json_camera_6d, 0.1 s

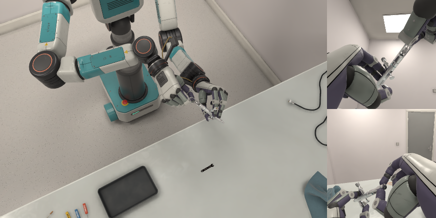R 92 -22 909, 76 55 35, -7 60 -80, 0, tips 17 37 104, 21 58 104, 7 32 71, -8 28 64, -17 31 57. L 154 19 942, 0 94 -35, -56 29 78, 21, tips 14 -29 122, 23 -65 122, 5 -66 123, -8 -29 64, -17 -31 56. Camera 1928, -1 -46 -89
{"right": {"position": [0.092, -0.022, 0.909], "rotation": [0.651, -0.578, -0.492, -0.069, 0.601, -0.796], "gripper": 0.000, "thumb": [0.017, 0.037, 0.104], "index": [0.021, 0.058, 0.104], "middle": [0.007, 0.032, 0.071], "ring": [-0.008, 0.028, 0.064], "little": [-0.017, 0.031, 0.057]}, "left": {"position": [0.154, 0.019, 0.942], "rotation": [-0.830, -0.193, -0.524, -0.558, 0.294, 0.776], "gripper": 0.021, "thumb": [0.014, -0.029, 0.122], "index": [0.023, -0.065, 0.122], "middle": [0.005, -0.066, 0.123], "ring": [-0.008, -0.029, 0.064], "little": [-0.017, -0.031, 0.056]}}

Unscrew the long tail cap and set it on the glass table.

{"right": {"position": [0.093, -0.022, 0.907], "rotation": [0.630, -0.755, -0.181, 0.164, 0.357, -0.919], "gripper": 0.000, "thumb": [0.019, 0.047, 0.098], "index": [0.021, 0.048, 0.098], "middle": [0.007, 0.031, 0.071], "ring": [-0.008, 0.028, 0.064], "little": [-0.017, 0.031, 0.057]}, "left": {"position": [0.154, 0.019, 0.942], "rotation": [-0.831, -0.192, -0.523, -0.557, 0.293, 0.777], "gripper": 0.007, "thumb": [0.016, -0.052, 0.113], "index": [0.022, -0.056, 0.120], "middle": [0.006, -0.054, 0.119], "ring": [-0.008, -0.029, 0.063], "little": [-0.016, -0.031, 0.057]}}
